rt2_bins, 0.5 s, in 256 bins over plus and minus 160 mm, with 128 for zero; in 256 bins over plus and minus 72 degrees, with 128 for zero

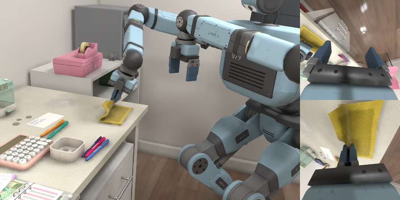R 651 -180 74, 28 -24 -93, -70 61 -37, 4. L 508 58 228, 0 0 -100, 0 100 0, 94. Camera 1115 888 494, -47 -81 -34, -87 48 6

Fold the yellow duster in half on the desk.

0 105 147 99 110 107 130 244 128 128 128 128 128 128 0
